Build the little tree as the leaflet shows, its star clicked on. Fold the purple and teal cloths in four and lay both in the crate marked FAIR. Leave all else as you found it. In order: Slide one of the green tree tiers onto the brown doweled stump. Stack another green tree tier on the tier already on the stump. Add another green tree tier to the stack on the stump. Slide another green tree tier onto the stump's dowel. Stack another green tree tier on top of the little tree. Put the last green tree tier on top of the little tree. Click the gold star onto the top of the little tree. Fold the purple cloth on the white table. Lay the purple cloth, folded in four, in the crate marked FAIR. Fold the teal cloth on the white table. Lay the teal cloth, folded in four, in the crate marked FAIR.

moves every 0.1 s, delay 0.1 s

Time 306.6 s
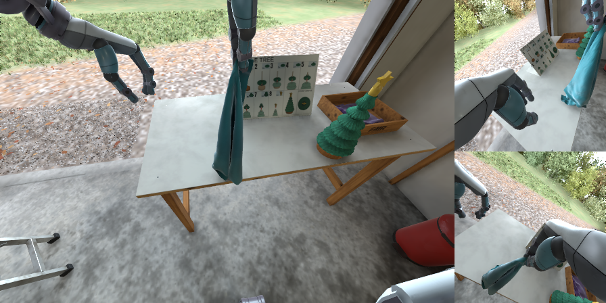C551 R510534338500600501483499599000t519550654i530560654m505564654e628498310 L445561353521596481444496417030t521467653i530417654m505416654e346535257 E490550

L518524525497518493500
L519524524497518494500
L521524522497518495500e525517537
R500500500499500500500 L524524519496519496500e528515538
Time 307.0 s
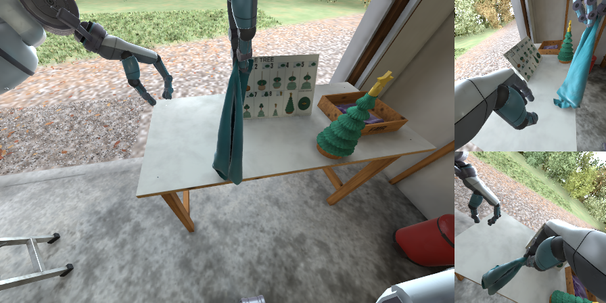C551 R509534338500600501483499599000t519550654i530560654m505564654e628498310 L453571362523593471425498434030t521467653i530417654m505416654e354543272 E490550

L527523516495519497500e531515538
L530523513495519498500e535515539
L531523511495518498500e537514538
L532523510495518499500e540514537
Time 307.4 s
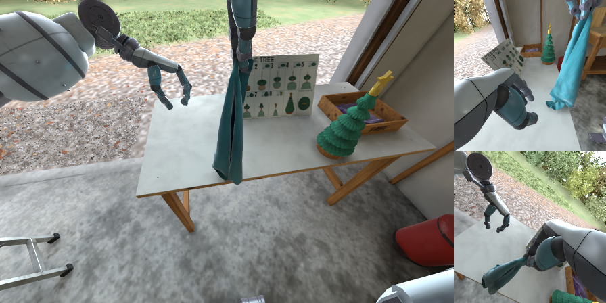C551 R509534338500600500483500599000t519550654i530560654m505564654e628498311 L464580367518590460410498456030t521467653i530417654m505416654e368549287 E490550

L532523510495519499500e544513537
L532523510494519499500e548511537
L532524510494519499500e551510535
L533523510495519499500e554510533
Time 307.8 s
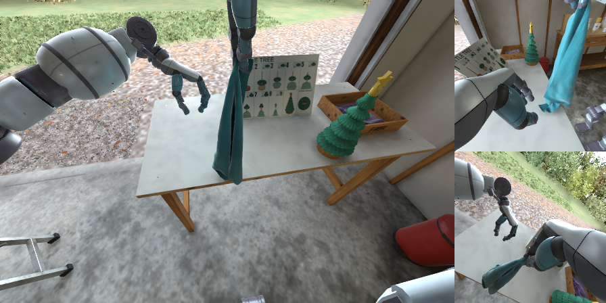C551 R509534338500600500483500599000t519550654i530560654m505564654e628498311 L475588370509586450402498478030t521467653i530417654m505416654e387554302 E490550

L533522509495519499500e557509530
L532523506495518499500e557508527
L531521503495517500500
L529520498496515500500
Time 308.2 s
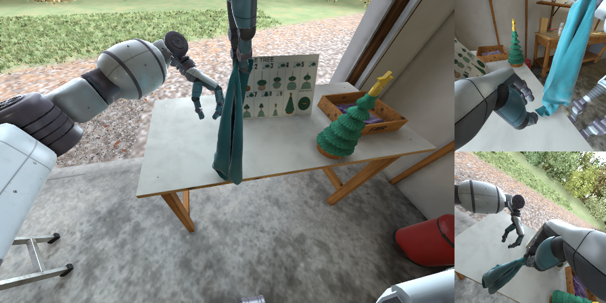C551 R509534338500600500483500599000t519550654i530560654m505564654e628498311 L487597373498582443400500504030t521467653i530417654m505416654e409558313 E490550

L528519494496514501500
L526518489496513501500
L526516486497511501500
L522514485497509501500
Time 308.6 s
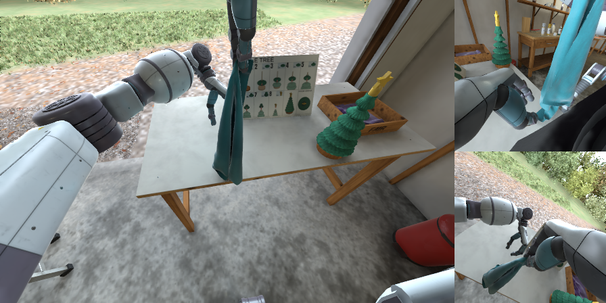C551 R509534338500600500483500599000t519550654i530560654m505564654e628498311 L499606369485579440403500525030t521467653i530417654m505416654e424562317 E490550

L519512486498508501500
L514509489498506501500e513502503
L511507492499504500500
L506503496499502500500
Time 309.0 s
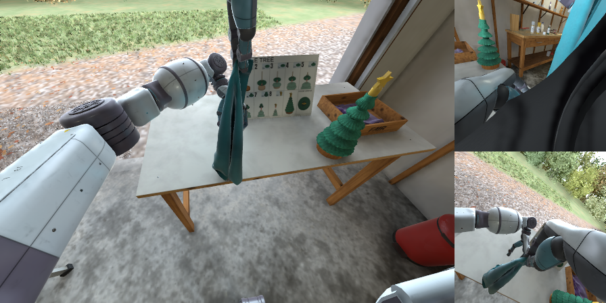C551 R509534338500600500483500599000t519550654i530560654m505564654e628498311 L505609364479577440406500533030t521467653i530417654m505416654e430563318 E490550

hold
L500500500500500500500
L499500500
hold
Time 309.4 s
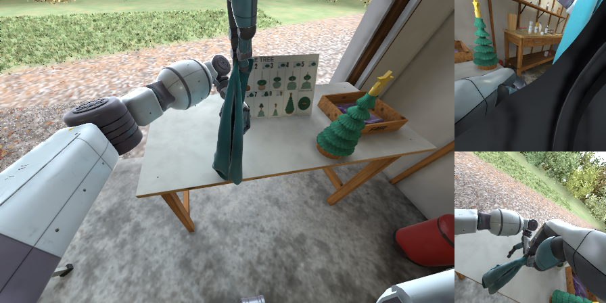C551 R509534338500600500483500599000t519550654i530560654m505564654e628498311 L506609364478577439406500534030t521467653i530417654m505416654e431563318 E490550

hold
L499500497
L497501493
L495501488
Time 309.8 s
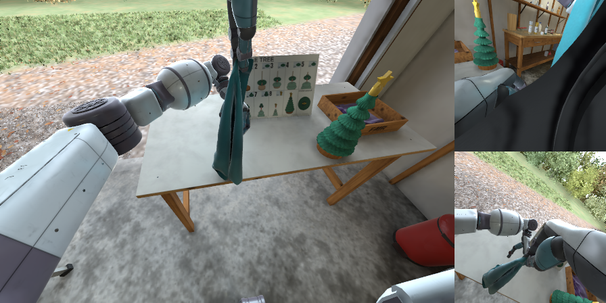C551 R509534338500600500483500599000t519550654i530560654m505564654e628498310 L505609363478577440406500534030t521467653i530417654m505416654e429564318 E490550

L493501485
L492501483
L492501483
L493501484
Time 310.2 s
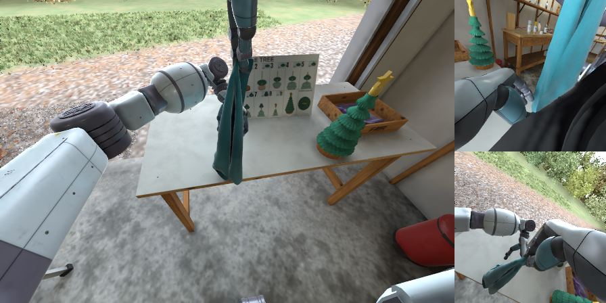C551 R509534338500600500483500599000t519550654i530560654m505564654e628498311 L503610357478577440406500534030t521467653i530417654m505416654e421566315 E490550

L493500485e482501494
L493500486
L494500487
L495501489
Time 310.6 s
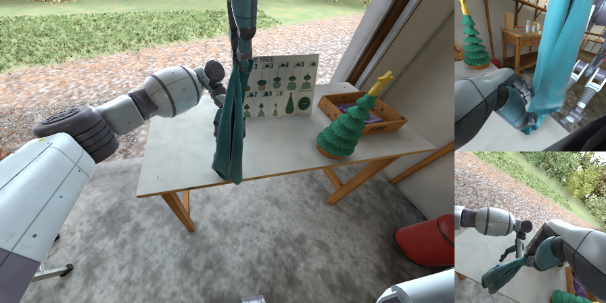C551 R509534338500600500483500599000t519550654i530560654m505564654e628498311 L500610351478577440406500534030t521467653i530417654m505416654e414567313 E490550

L496500493
L498500497
L499500499
hold
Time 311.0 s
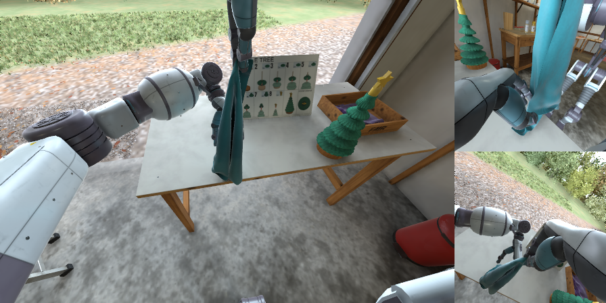C551 R509534338500600500483500599000t519550654i530560654m505564654e628498311 L499610349478577440406500534030t521467653i530417654m505416654e412567312 E490550

hold
hold
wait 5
Lt500497500i500501500m500502500
Lt500494500i500504500m500504500
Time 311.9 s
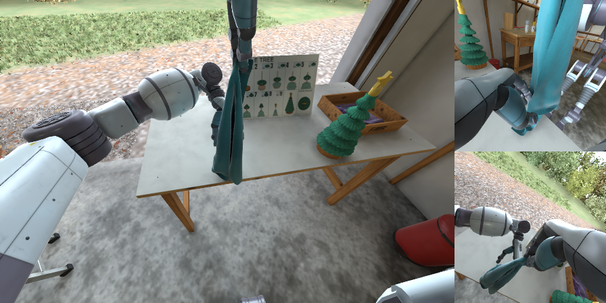C551 R509534338500600500483500599000t519550654i530560654m505564654e628498311 L498610349478577439406500534028t521466653i530418654m505417654e412567312 E490550

L499500499i500504500m500504500
Lt500495500i500505500m500505500
Lt500496500i500505500m500505500
Lt500500499i499500500m501500500
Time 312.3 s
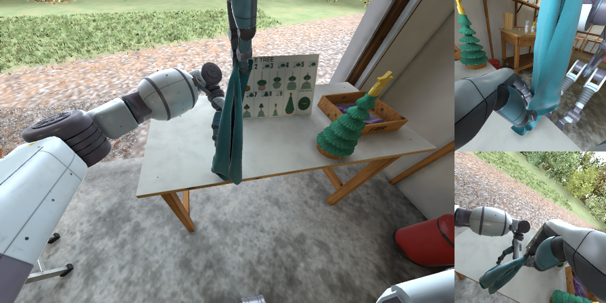C551 R509534338500600500483500599000t519550654i530560654m505564654e628498311 L498610348478577439406500534016t522460653i530424655m505424654e411568312 E490550

Lt501493498i500505499m501502499
Lt500499500i500502500m500502500
Lt500497499i500503499m500502500
Lt501490497i500507498m500504499
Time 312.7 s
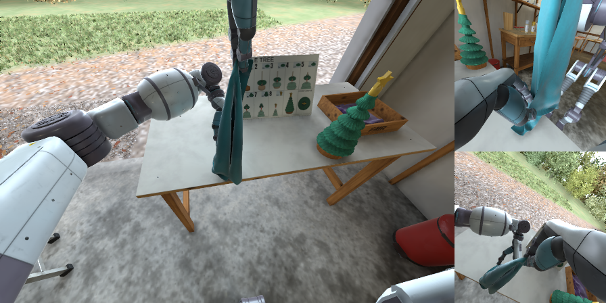C551 R509534338500600500483500599000t519550654i530560654m505564654e628498311 L498610348478577439406500534010t522456652i530427654m506425654e411568312 E490550

Lt501484495i500510497m500505498
Lt501489497i500507498
L499499500t500495499
L498499499t500498500i500503500m500500501
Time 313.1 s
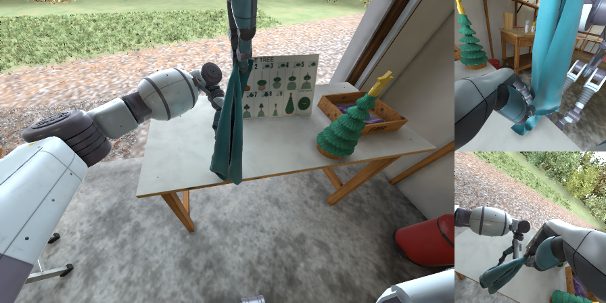C551 R509534338500600500483500599000t519550654i530560654m505564654e628498311 L498610348478577439406500534000t522449650i530431653m506430652e411568312 E490550

Lt500501501i500501500m500499501
L498500499t500502501m500499501
L498500499t500503501
L498500499t500503501i500499501
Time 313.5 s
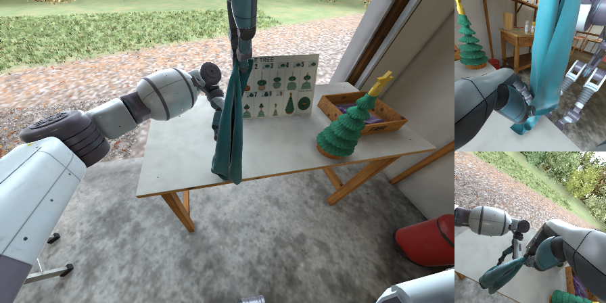C551 R509534338500600500483500599000t519550654i530560654m505564654e628498311 L497610348478577439406500534001t522451652i530431653m506429653e410568311 E490550

L498500499t499503501m500499501
Lt499503501i500498501
L499499499
hold
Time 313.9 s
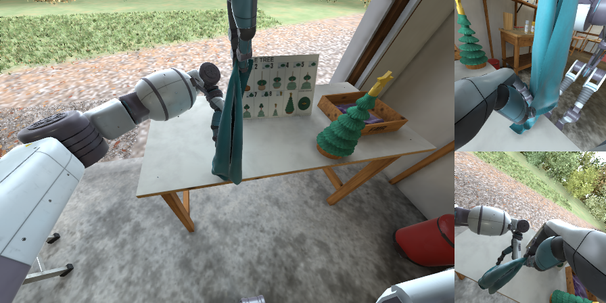C551 R509534338500600500483500599000t519550654i530560654m505564654e628498311 L497610348478577439406500534005t521454653i530429654m506428654e410568311 E490550

hold
hold
Lt500501500
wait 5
L500501500499500500500
L500502500498500501500t500501500i500499500
L500503499497499501500t500503500i500497500m500498500
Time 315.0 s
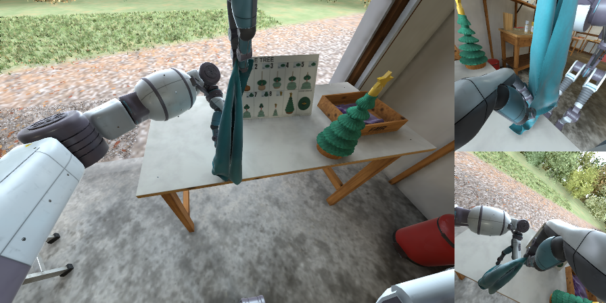C551 R509534338500600500483500599000t519550654i530560654m505564654e628498311 L497610347478576438406500534007t521456653i530429654m506428654e410568311 E490550

L500503499496499501500t500504500i500496500m500497500
L500504498495499502500m500497500
L500503498495499502500
L500503498496498502500
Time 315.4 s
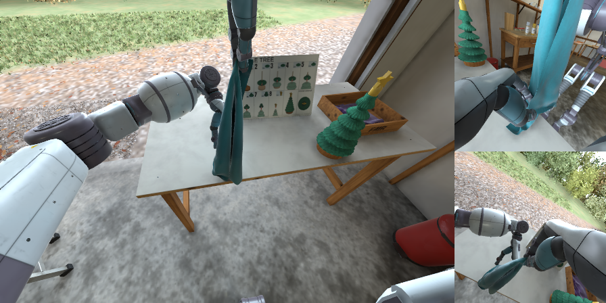C551 R509534338500600500483500599000t519550654i530560654m505564654e628498311 L497611346477571433405500532014t521459653i530425654m506424654e411569311 E490550

L500503499496498501500
L500503499496499501500t500501501
L500502499497500501500
hold
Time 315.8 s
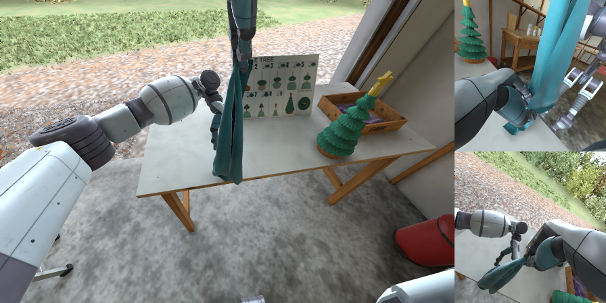C551 R509534338500600500483500599000t519550654i530560654m505564654e628498310 L497612346477567430405500531015t521460653i530425654m506424654e413571311 E490550

hold
hold
Lt500495500i500503500m500503500
Lt500494500i500504500m500505500
Lt500494500i500505500
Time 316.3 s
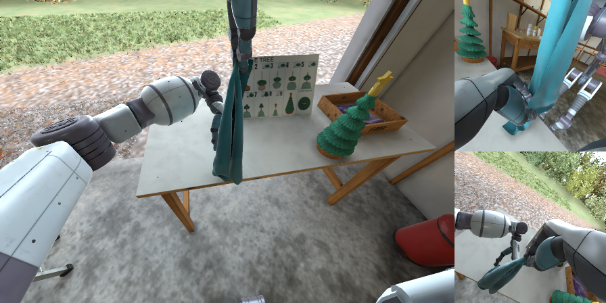C551 R509534338500600500483500599000t519550654i530560654m505564654e628498311 L497612346477567430405500531007t521456654i530428655m506428654e413571311 E490550

Lt500494500i500505500m500505500
Lt500495500i500505500m500505500
Lt500494500i500505500m500505500
Lt500494500i500505500m500505500
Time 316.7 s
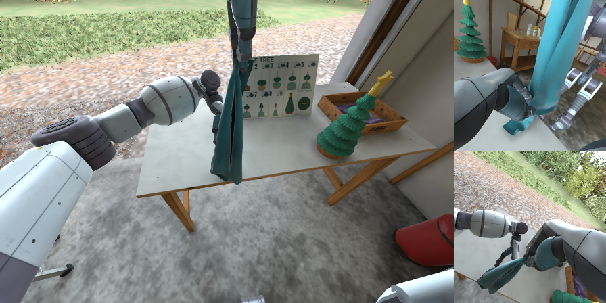C551 R509534338500600500483500599000t519550654i530560654m505564654e628498311 L497612346477567430405500531000t521451654i530432655m506433655e413571311 E490550

Lt500493499i500506499m500505500
Li500507499m500505500
Lt502483495i499512496m500505498
Lt503470488i498520492m501509495
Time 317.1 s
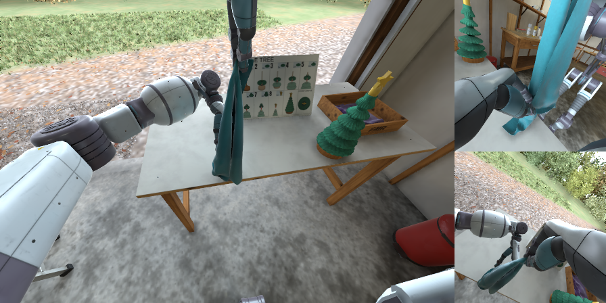C551 R509534338500600500483500599000t519550654i530560654m505564654e628498311 L497612346477567430405500531000t521451655i531434656m506437655e413571311 E490550

Lt505459481i498527488m501512493
Li498527487
hold
hold
hold
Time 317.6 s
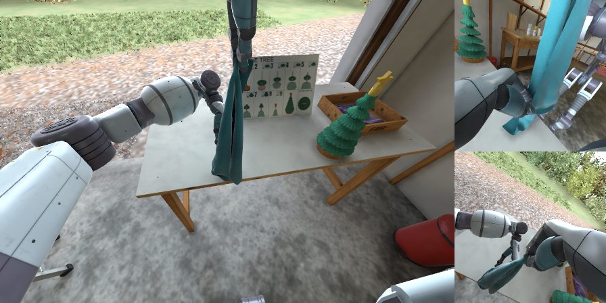C551 R509534338500600500483500599000t519550654i530560654m505564654e628498311 L497612346477567430405500531000t519448654i530435656m504437655e413571311 E490550

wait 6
R499500500 L495497500500497500500e491496498
R498500500 L490493500501493500500
R496500499 L482489500501490500500
R495500499 L478486500502487499500
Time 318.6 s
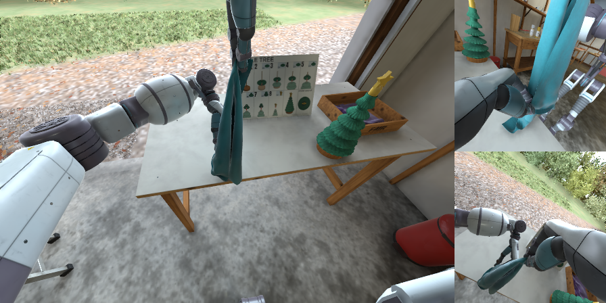C551 R509534338500600500483500599000t519550654i530560654m505564654e628498311 L493610346482568429403500524000t519448654i530435656m504437655e406569309 E490550

R496500499 L473482500502484499500
R497500499 L470480500503482500500e450490475
L469479498503481500500e448488471
L470478497503480500500e449488468
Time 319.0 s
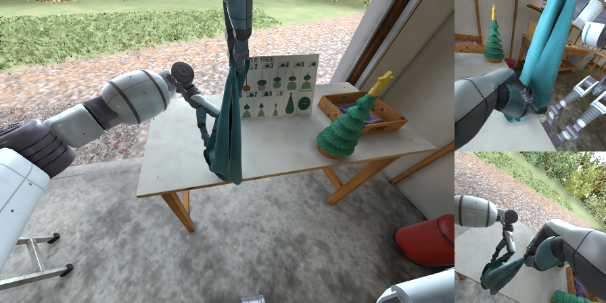C551 R508534338500600500483500599000t519550654i530560654m505564654e627497312 L483602346499571429400499500000t520448654i530435656m504437654e387566300 E490550

L471479494504480500500
L472479493505481501500
L474480491505481502500
L475480491506481502500
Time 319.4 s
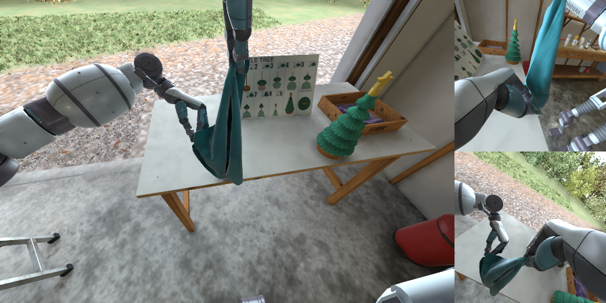C551 R508534338500600500483500599000t519550654i530560654m505564654e627497312 L471593343518576437405498470000t520448654i530435656m504438654e369562286 E490550

L475480490506481503500e460482460
L475479490506481503500e463480459
L476479489506481502500e466481458
L476480489506482502500e468483455
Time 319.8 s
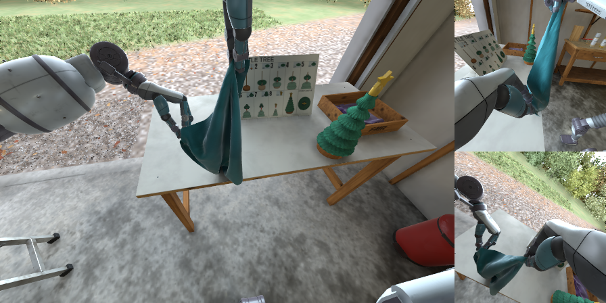C551 R508534338500600500483500599000t519550654i530560654m505564654e627497312 L463586340528581449414498449000t520448654i530434656m504438654e354554269 E490550

L476480489506482503500
L477478490506482503500
L478478489505482504500
L479477489505482505500
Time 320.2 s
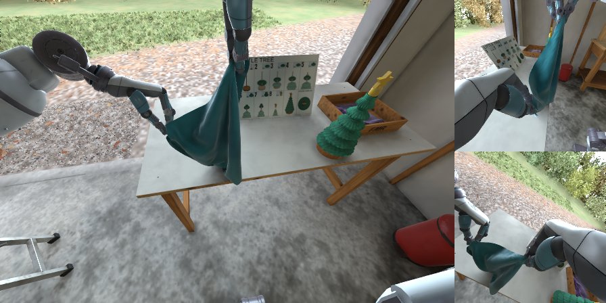C551 R508534338500600500483500599000t519550654i530560654m505564654e627497312 L453576336536587465432499427000t520448654i531434656m505439654e343547252 E490550

L481475489505482506500
L482475489505482507500
L483474489504482508500
L483474489504483509500e493478477
